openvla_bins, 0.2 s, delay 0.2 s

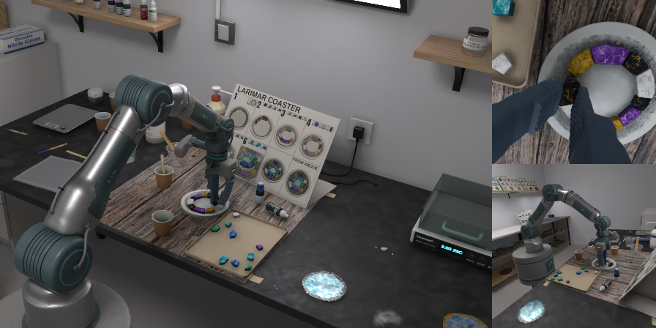R -94 110 1858, -5 88 48, -85 -28 44, 14. Base. Camera 1034, 5 -87 -49

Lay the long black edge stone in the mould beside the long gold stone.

127 129 129 118 129 111 31 128 128 128
